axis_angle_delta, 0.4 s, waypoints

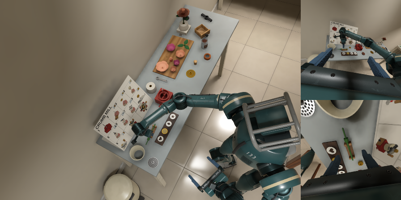R 571 -340 92, -16 -18 -97, 74 -68 1, 66. L 374 45 439, 32 -87 -37, -92 -38 12, 110. Base. Camera 498 240 1635, -1 -46 -89, -94 31 -15

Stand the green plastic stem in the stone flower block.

right position: -2.6 -1.7 -6.2; rotation: -0.14 -0.05 0.99 0.5; gripper: 2.7
left position: 0.0 0.0 0.0
base: 0.0 0.0 0.0
